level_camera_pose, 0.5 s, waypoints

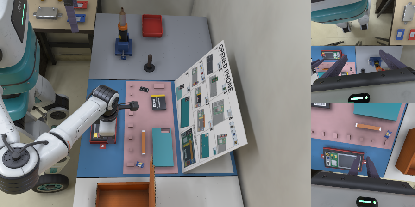R -100 923 441, 0 100 0, 3 0 -100, 25. L -252 696 816, 0 100 0, -17 0 98, 128. Base. Camera 981, 6 84 54, 100 -7 0
R475731360500600500503500400025 L437674454500600500483500598128 B500500500

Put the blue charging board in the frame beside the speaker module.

R499734344500600500477500403025
